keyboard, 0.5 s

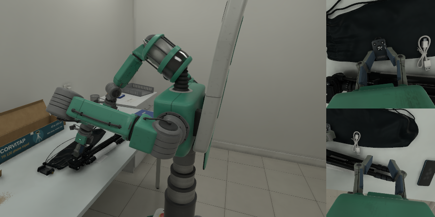R -326 515 1214, -28 96 9, 29 0 96, 42. L -424 619 1032, -34 94 6, 18 0 98, 32. Base. Camera 638, 2 32 95, 100 -5 0

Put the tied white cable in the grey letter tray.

R> a1 f1 s1 L> d2 r57 s4 e1 x31
